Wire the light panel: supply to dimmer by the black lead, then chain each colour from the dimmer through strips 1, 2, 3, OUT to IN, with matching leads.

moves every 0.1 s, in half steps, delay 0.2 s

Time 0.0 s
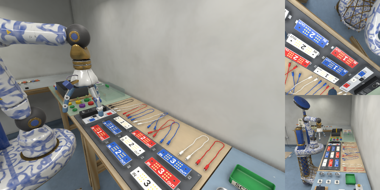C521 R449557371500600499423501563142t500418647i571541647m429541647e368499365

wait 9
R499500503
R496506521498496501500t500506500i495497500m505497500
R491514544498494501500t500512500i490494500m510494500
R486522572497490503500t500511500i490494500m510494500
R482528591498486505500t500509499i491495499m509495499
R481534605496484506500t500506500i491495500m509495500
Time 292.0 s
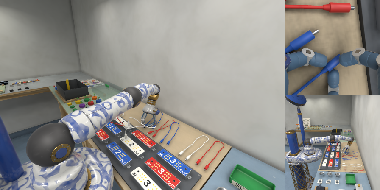C521 R509629444478590462402479505020t500483631i517510632m485510632e489557396

Rt500504500m499499500
Rt500504500
Rt500498500
Rt500499500i499500500m501499500
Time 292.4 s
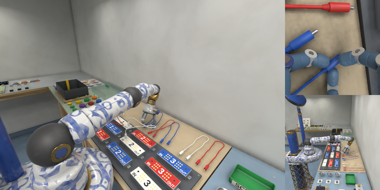C521 R509629444478590462403478505015t500488632i516509632m487508632e489557396

R498516501t500502498i495498498m505497497
Rt500505497i492496496m508495495
Rt500505497i491495496m508495495
hold
R498514501501500502500
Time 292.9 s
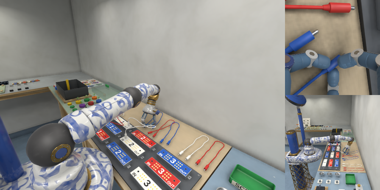C521 R509629444479590462402479505011t500488631i512507628m489508631e489557396

Ri500500502
Ri500500502
hold
hold
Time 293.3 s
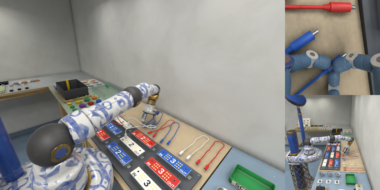C521 R509629444479590463402479506007t500488630i508505625m489509631e490556395

hold
hold
R497502499
R497492499t500503499i501501504m505493496
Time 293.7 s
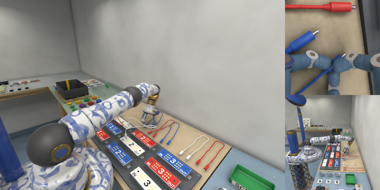C521 R509629444479590463402479506007t500488630i508505625m489509631e490556395

R499480498m505494496
R500470500t500502499i504503504m502495498
R500468500i503502502
R500470500m502496498
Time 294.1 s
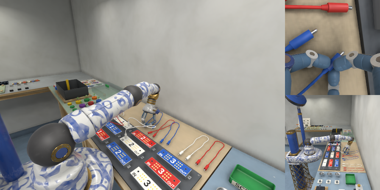C521 R509625444478590462403478505009t500488632i510506629m489508632e490554395

R499482498m502497498
R500492500t500502499i500499500
Rt500501499m501498499
Ri501500501m500499500
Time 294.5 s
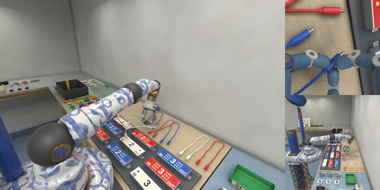C521 R509622444478590462403478505010t500487632i511507629m489508632e490552395

R499496498i500500499m501498499
R501474493506500495500i502502502
R501446488517500490500i501501502m502498499
R501412478530500484500
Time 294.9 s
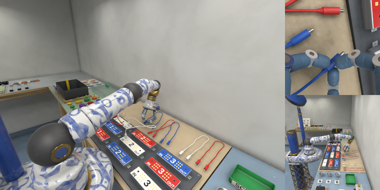C521 R509620444479591463402479505011t500487632i512506629m488508632e491548393

R503390472538500478500t500503499i499500500m503497498
R503374468543500474500i498499499m504497498
R501368464545500473500t500504498m504497497
R501368464546500475500t500503498i499499499
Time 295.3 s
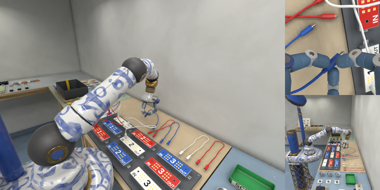C521 R510599440493599488400494501011t500487632i512507631m489508632e492514373

R502370466544500476500
R503370463544500476500i500500501
R505372463545500473500i501500501
R505372463546500475500
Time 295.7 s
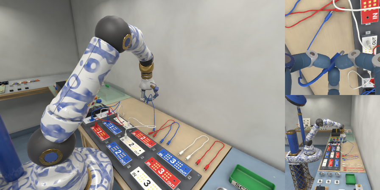C521 R511572433512597521401512502010t500488632i511506630m489509632e476489347

R506370464544500476500
R507372471535500480500
R505374482526500484500t500504497i499500500m504495497
R502384499514500492500m504495496
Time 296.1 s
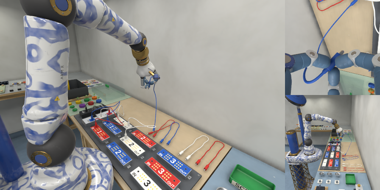C521 R512542426529582550405529508010t500488632i512506630m489509632e446479333

R498398510t500505497i499499500m505495496
R497420523
R492440536
R489460553m505494496
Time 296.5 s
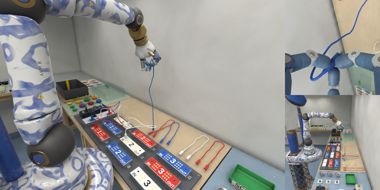C521 R512523428531579553405531509010t500488632i512506630m489509632e440478333

R486478566
R484492571
R482500572
R484500571t500504497i500501501m504494496
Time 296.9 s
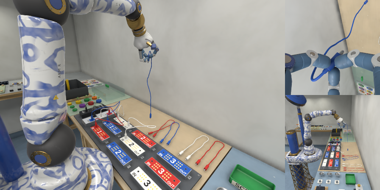C521 R510518441531579552405531510010t500488632i511506630m489509632e455480335

R484502571500498500500i502502502m503495497
R485512568
R485524564t500503497
R486542548502504499500i500500501m503494496
